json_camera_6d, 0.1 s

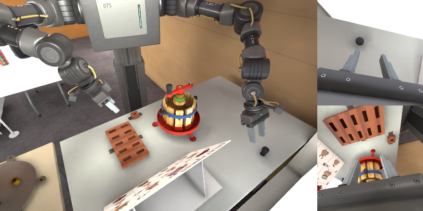R -187 1 688, 40 54 74, -49 -56 67, 50. L 412 130 692, 27 92 29, -85 36 -37, 50. Base. Camera 669, -3 -76 -65
{"right": {"position": [-0.187, 0.001, 0.688], "rotation": [-0.779, 0.625, -0.042, -0.487, -0.561, 0.670], "gripper": 0.050}, "left": {"position": [0.412, 0.130, 0.692], "rotation": [0.447, 0.145, -0.883, -0.854, 0.363, -0.373], "gripper": 0.050}, "base": [0.000, 0.000, 0.000]}

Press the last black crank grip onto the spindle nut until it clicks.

{"right": {"position": [-0.187, 0.001, 0.688], "rotation": [-0.779, 0.625, -0.043, -0.487, -0.561, 0.669], "gripper": 0.050}, "left": {"position": [0.456, 0.164, 0.697], "rotation": [0.406, 0.092, -0.909, -0.869, 0.346, -0.354], "gripper": 0.050}, "base": [0.000, 0.000, 0.000]}
